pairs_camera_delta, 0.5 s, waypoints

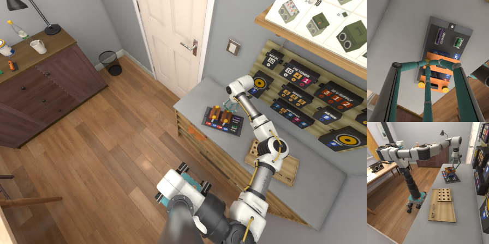R 336 -93 1064, 0 40 92, -57 75 -33, 8, tips 0 -10 200, 9 5 200, -9 5 199. Base. Camera 1045, 0 -40 -92

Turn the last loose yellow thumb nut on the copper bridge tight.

position x=+0 y=+3 z=+7 rotation rx=+0.0 ry=-0.7 rz=-1.5 thumb thumb_x=+0 thumb_y=+0 thumb_z=+0 index index_x=+1 index_y=+1 index_z=+0 middle middle_x=+0 middle_y=+0 middle_z=+0 | base forward=+0 left=+0 turn_left=+0.0
